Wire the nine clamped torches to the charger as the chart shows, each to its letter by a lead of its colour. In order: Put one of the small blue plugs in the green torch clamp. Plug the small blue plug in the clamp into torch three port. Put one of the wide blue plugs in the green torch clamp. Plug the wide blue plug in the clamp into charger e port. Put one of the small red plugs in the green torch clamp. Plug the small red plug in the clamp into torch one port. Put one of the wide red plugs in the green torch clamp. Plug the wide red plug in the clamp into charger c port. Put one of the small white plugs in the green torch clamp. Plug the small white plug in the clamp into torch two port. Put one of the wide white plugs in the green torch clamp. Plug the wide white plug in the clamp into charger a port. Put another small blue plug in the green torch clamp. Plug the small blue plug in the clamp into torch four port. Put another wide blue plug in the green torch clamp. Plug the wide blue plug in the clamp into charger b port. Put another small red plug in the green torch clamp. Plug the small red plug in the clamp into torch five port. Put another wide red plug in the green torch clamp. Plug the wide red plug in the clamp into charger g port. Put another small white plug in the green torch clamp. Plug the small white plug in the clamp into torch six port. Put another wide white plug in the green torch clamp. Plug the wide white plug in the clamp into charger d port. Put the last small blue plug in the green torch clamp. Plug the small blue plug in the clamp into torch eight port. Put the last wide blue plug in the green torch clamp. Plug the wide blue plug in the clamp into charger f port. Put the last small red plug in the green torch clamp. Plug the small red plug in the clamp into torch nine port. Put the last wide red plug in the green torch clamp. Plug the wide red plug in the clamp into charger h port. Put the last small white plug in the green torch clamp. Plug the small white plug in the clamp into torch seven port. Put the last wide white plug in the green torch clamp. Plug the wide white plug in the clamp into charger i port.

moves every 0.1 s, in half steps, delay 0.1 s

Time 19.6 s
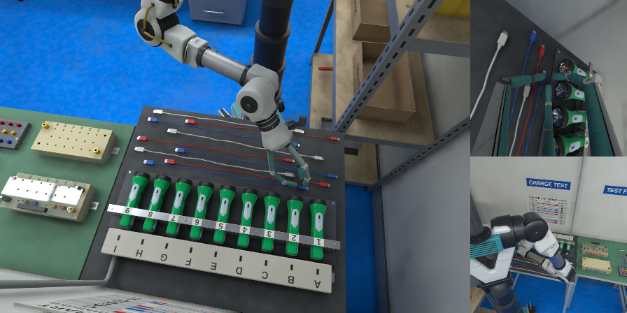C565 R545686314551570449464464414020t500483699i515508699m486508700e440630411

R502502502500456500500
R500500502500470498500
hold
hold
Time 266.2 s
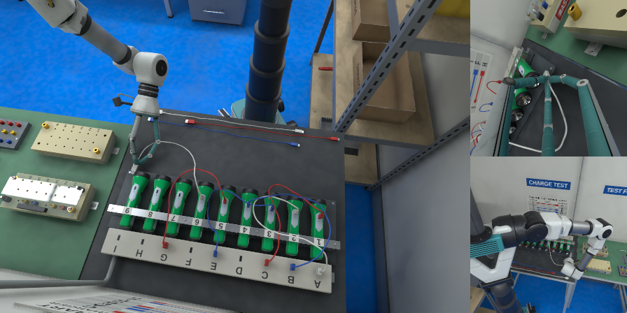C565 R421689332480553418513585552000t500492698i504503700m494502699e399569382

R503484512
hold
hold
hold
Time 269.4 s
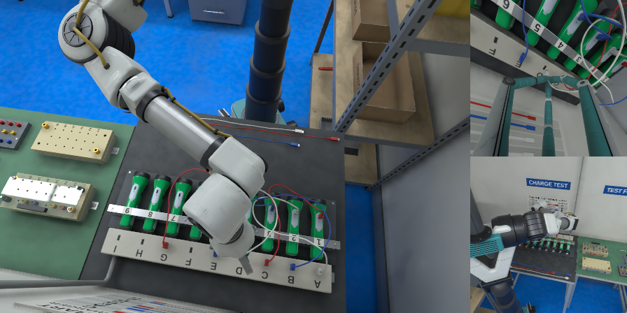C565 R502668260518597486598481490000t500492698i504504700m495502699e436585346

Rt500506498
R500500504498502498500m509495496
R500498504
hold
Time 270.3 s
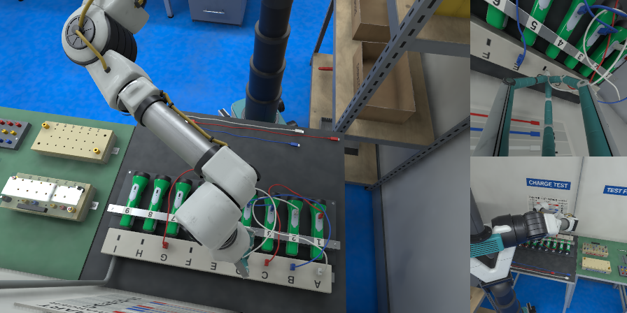C565 R501670259521597486596477486000t500491699i504504700m495502699e436587346

R496510504506506502500
R496508504504504502500
hold
hold
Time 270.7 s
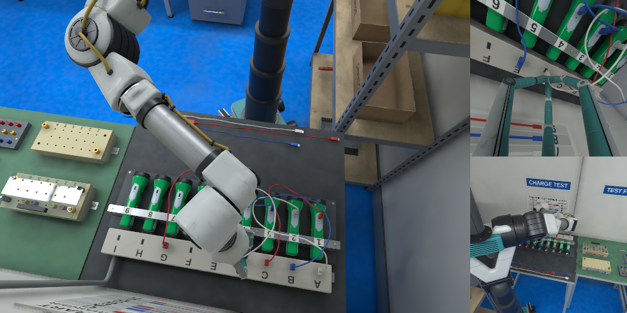C565 R501672259520597488596478483000t500491699i504504700m495502699e438587346

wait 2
R500500504
R500502504
R500504504
R500506502e506498494
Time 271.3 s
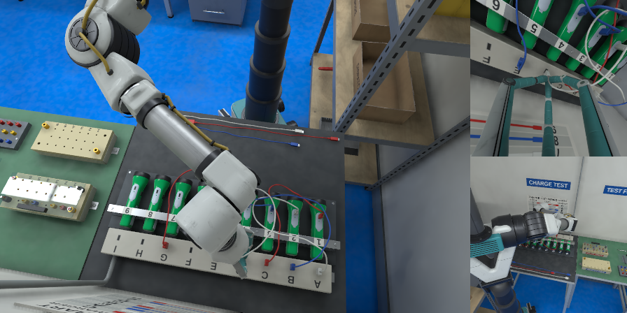C565 R500672260520597489596478483000t500491699i504504700m495502699e438587346

R502510502502500504500
R502510502505500510500
R504514504507500514500
R504516504509500515500t500507498i489491495m511494496
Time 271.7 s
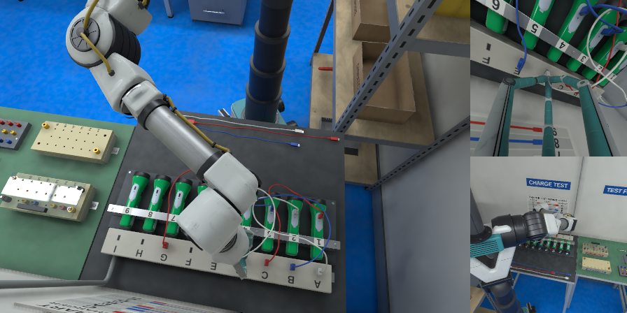C565 R500673259519598489596480483000t500492698i504505700m495502699e439587345

R502518506t500508497i488490494m512493495
R501520508t500509497i487490494m513493495
R499524508
R497526508
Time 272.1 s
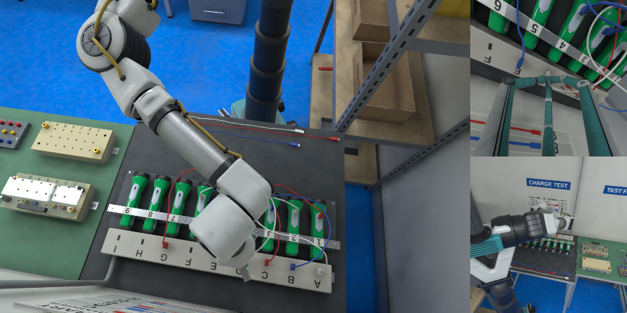C565 R501674259513599492597486482000t500492698i503505700m495503699e443588342

Rm513492495
R499522508
hold
hold
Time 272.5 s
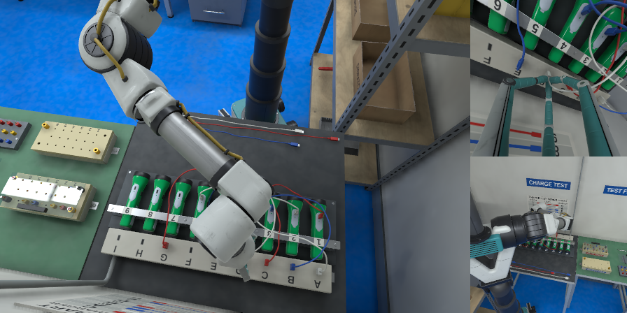C565 R501675259513599492597486483000t500492698i503505699m496503698e444588342

R499518510t500507498i489490495m511493496
R499516512i490491495m510494496
R499508508t500506498i490491495m510494497
R500498504i491491495m509494497
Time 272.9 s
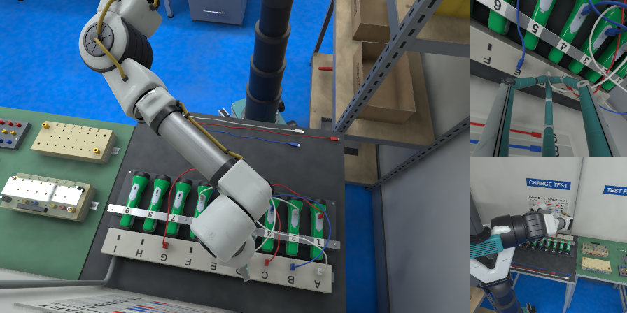C565 R501675259513599492597486483000t500492698i503505700m496503698e444588343

R502496502t500503499i495494496m505497498
Rt500498500i503498498m498501500
Rt500494501i509502500m492504501
Ri509502501m491505502
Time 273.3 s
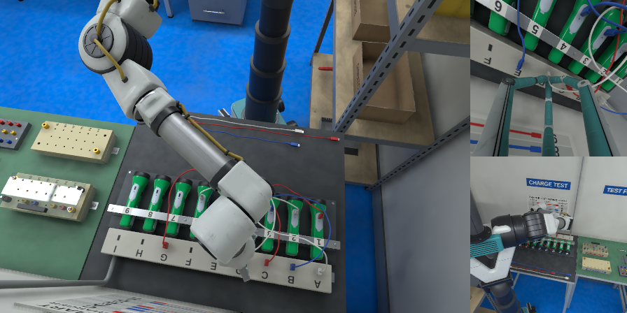C565 R501675259512599493598487482001t500491698i504505699m496503698e444588342

Rt500496501i507502501
R500492504t500497500i504502500m496502500
R497470508496500498500t500498500i502501500
R495442510492500497500t500498500i502501500m498501500
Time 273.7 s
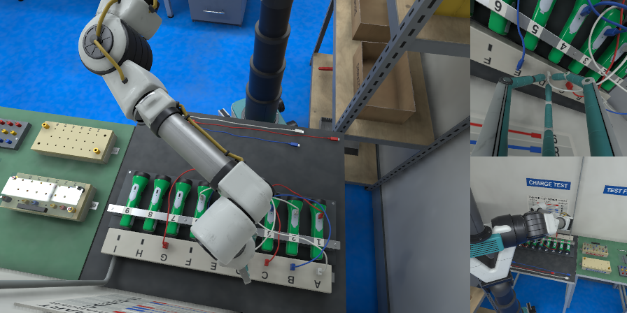C565 R501675259512599493598487482017t500485699i513507699m487507700e444588342

R491418519485502493500i501501500
R492408529483504489500
R502418550485508483500
R515436569489512481500
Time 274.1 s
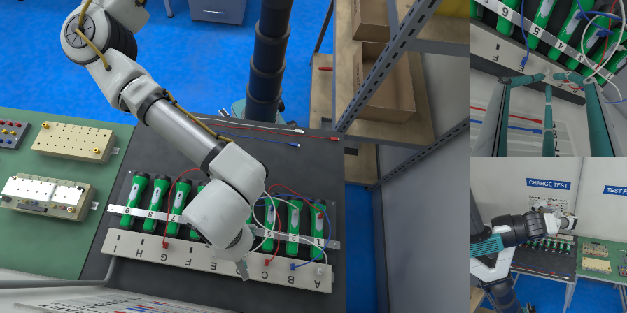C565 R500666261515598487597483482021t500483699i515509699m485508700e436584345

R531462594498520478500
R544482611506524475500
R553498624514528475500
R558506632518528475500
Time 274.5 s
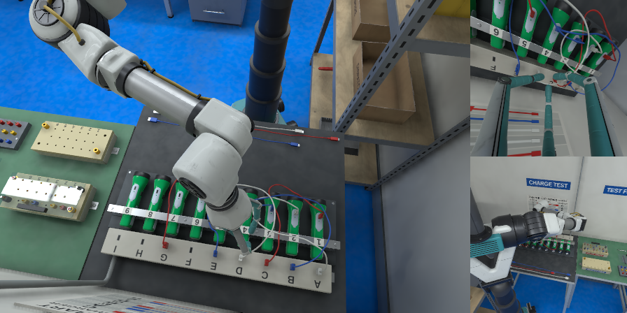C565 R505658275525595482592470473021t500483699i515509699m485508700e422581355

R560512636520530474500
R558516636520530474500e459490541
R558520634520530472500
R556524632522532472500
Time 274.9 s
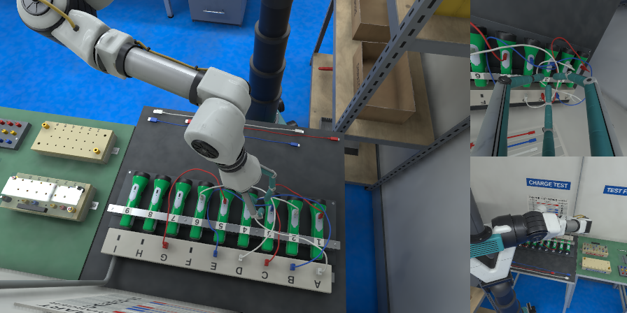C565 R513659293534593485583463457021t500483699i515509699m485508700e417580360

R556530630522532470500
R554534628522534470500
R554538626522534470500
R554538626524534470500
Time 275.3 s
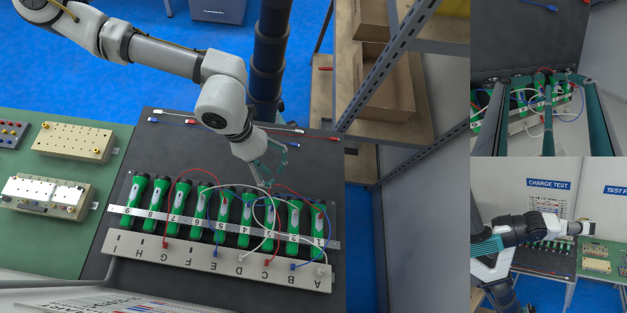C565 R522664313545588488568458440021t500483699i515509699m485508700e412581366

R554540626524534470500
R553542624524534470500
R551544623522534470500
R551546617522534470500
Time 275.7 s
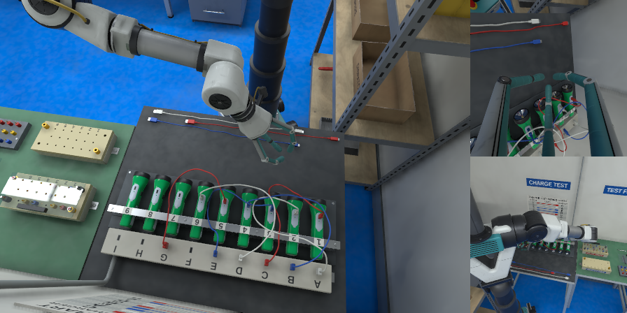C565 R531670332557582489548457423021t500483699i515509699m485508700e410587375

R546550601520532472500
R540558581518530477500
R532568554515526481500
R525572534511520483500
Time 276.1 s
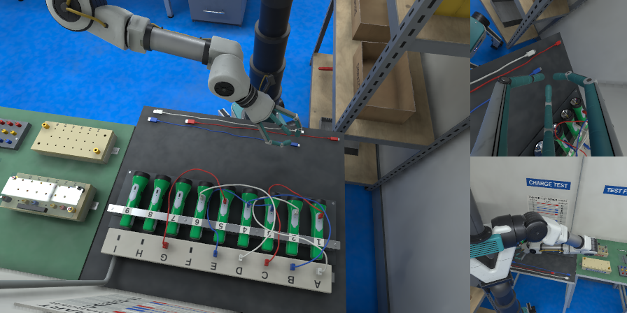C565 R539677348566574488527461412021t500483699i515509699m485508700e411599390

R515556517507514489500
hold
hold
hold
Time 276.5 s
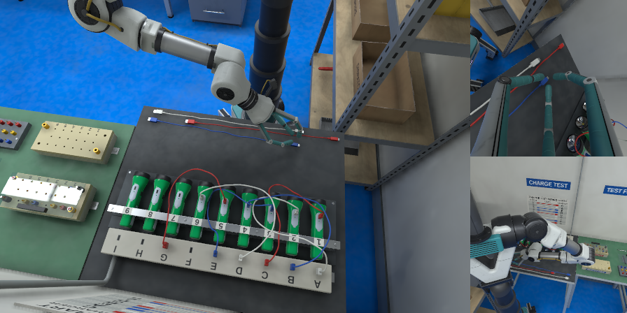C565 R543686352570570485516464408021t500483699i515509699m485508700e414607399

hold
hold
R508512493500498500500
R513526485500496498500
R515532485
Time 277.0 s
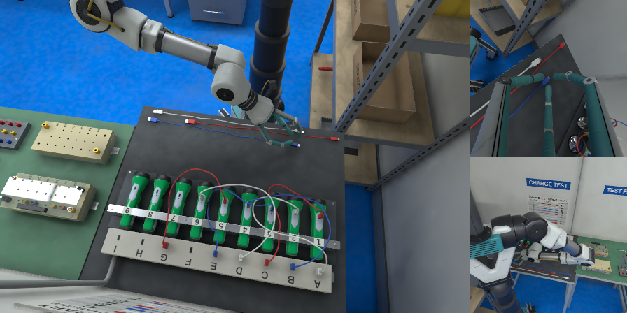C565 R543687352570570485516464408021t500483699i515509699m485508700e414607399

R509528489
R504522498
R502518502
R502512502
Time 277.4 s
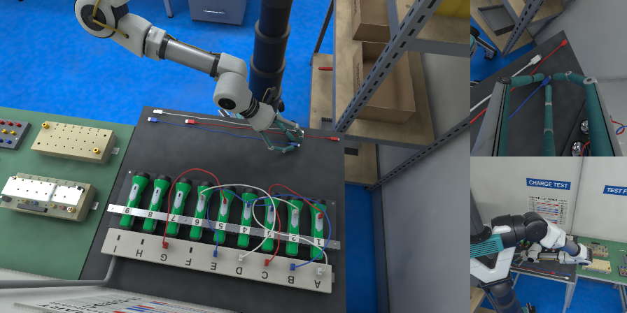C565 R544692350571569486517464408021t500483699i515509699m485508700e417609397

hold
Rt500500501i498499500m502498500
Rt500502501i496498500m503497500
R502508498498500502500t500502501m503496500
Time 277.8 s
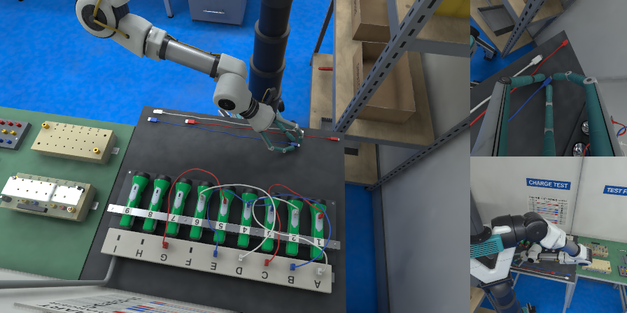C565 R545692350571569486517464408019t500485698i515509699m486509699e417609397

Rt500502501i496498500m504497500
R502508496t500499501i496498500m500499500
Rt500498501i496498500
Ri496497500
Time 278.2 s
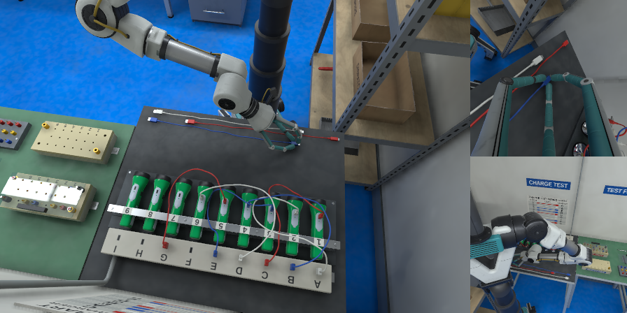C565 R545692350571569486517464408011t500487699i509505699m489507700e417609397

Ri496497500
Ri496497500
Rt500499501i499500500m501499500
Rt500503500i496498498m506496498
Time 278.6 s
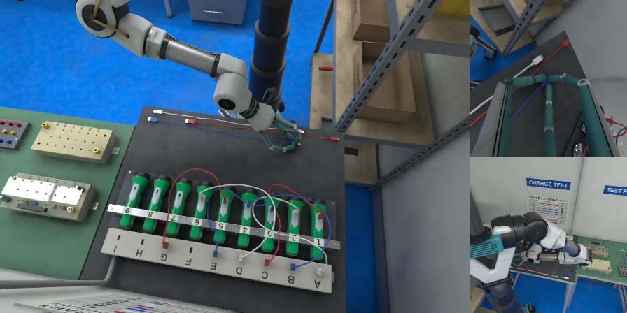C565 R545692350571569486517464408008t500487699i505502699m489507700e417609397

Rt500505498i493496496m509494496
R502506496
R502498496t500505498i496497498m507494497
R500488496500502502500i496498499
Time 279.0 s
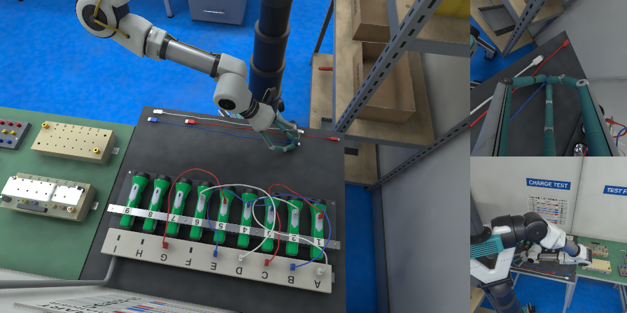C565 R545693350571569486517464408004t500488698i501501697m491507699e417609397

R496476494500514502500t500505499
R489466493500526500500i497499499m505495498
R479468490500538500500t500504500i499500500m504495499
R469472482498546500500
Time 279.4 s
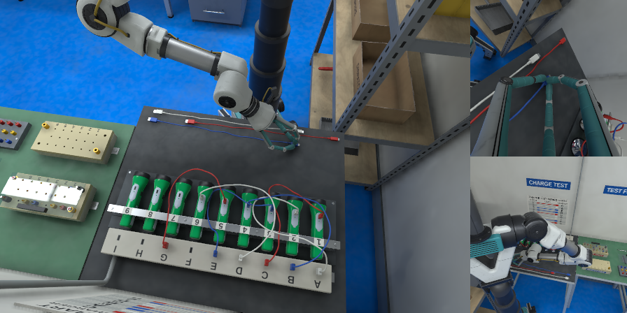C565 R544690349570569483513465407003t500488698i501500697m491507699e417610400

R462480475498550500500m504494498
R456486471498552500500
R453488467498554502500t500505498i498499499m506493497e543534625
R451490468500554502500i497498499
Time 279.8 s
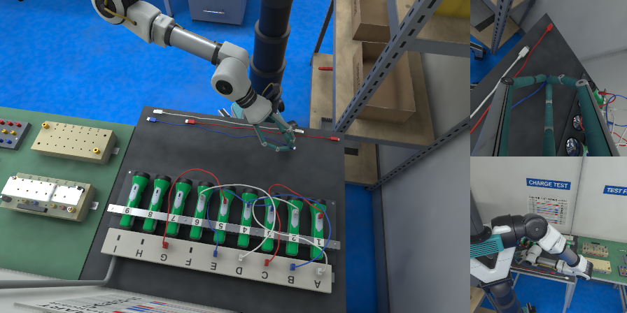C565 R538687344564569466489464407004t500488699i501501698m490506700e420615419

R453490465500554502500t500506498m507493497
R453490465500554500500t500505498i499499499m505493497
R453492465498554500500t500504499
R453494465498554500500i501500500m504494498
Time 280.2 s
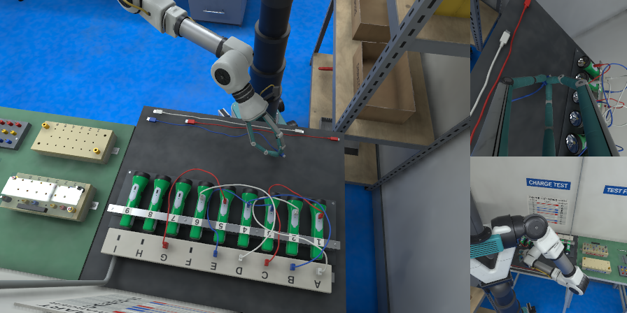C565 R530685338552570450464465414003t500488699i501500698m490506699e429621436

R453498465498554502500i499500500m505494498
R455500461500554502500t500506498m506493497
R455502461500554502500t500505498m505494497
R453506459500554502500t500504499i500500501m504494498e618528543
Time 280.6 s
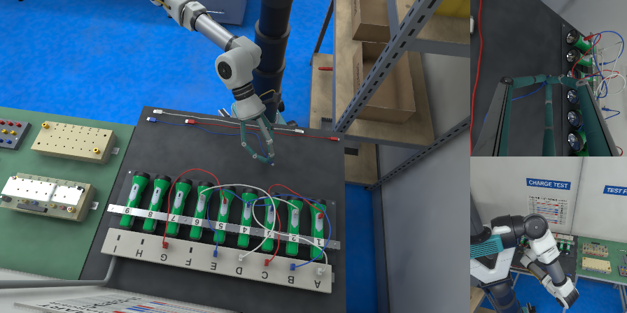C565 R520685330533570436438464430003t500488699i501500698m490506699e449627453

R453506457500554500500
R453508457500554500500t500504499
R453508457500554500500
R453508457500554502500
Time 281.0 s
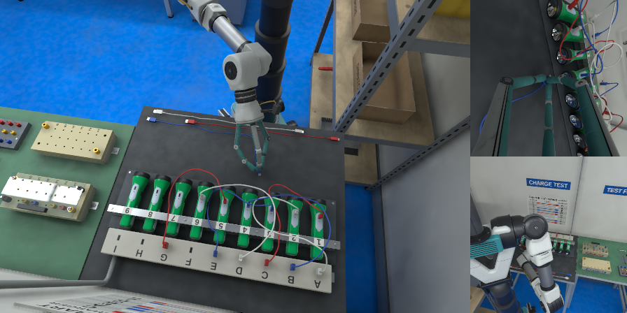C565 R512686324516570430423465447004t500487699i501500698m490506699e463630456

R453506455498552502500e619520485
R455508457500550502500e608516476
R468506470500536502500e577512478
R483502483500522500500e545506485
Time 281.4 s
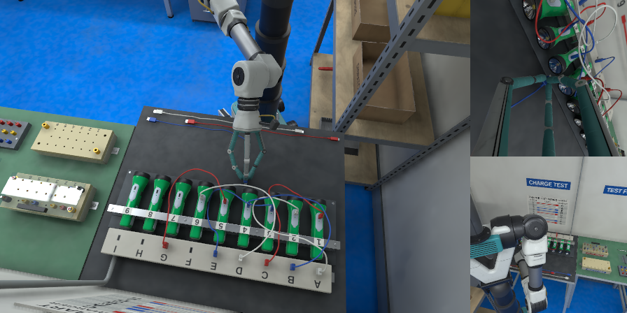C565 R503687317496570429411464470004t500488699i501500698m490506699e482633455

Re518502493
hold
hold
hold
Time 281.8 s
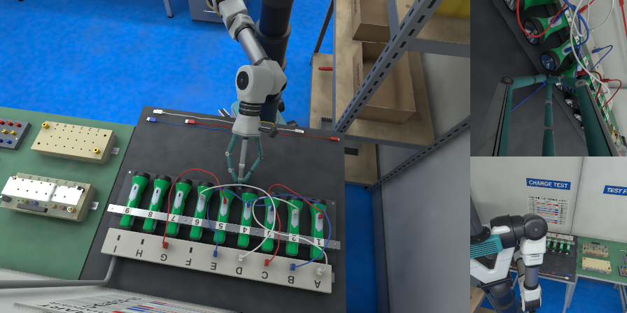C565 R500688315489570429409465479004t500488699i501500698m490506699e488634453

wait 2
R500506494494502502500
R499512486488502503500
R499518484
R499516486t500504499i501500500m503496499
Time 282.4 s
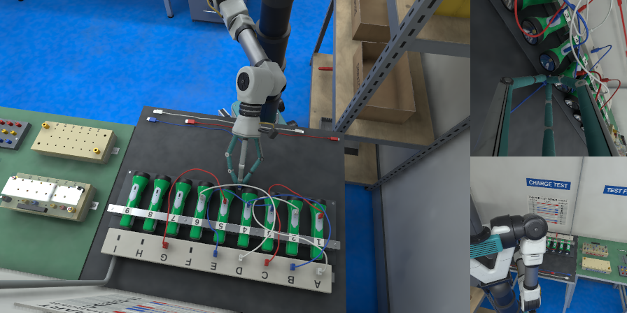C565 R500688314488568428409463480004t500488699i501500698m490506699e489634453

R499510492t500501500i501500500m501499500
Rt500499500m499500500
Rt500498500i501501500m499500500
Rt500498500i502501500m498501500
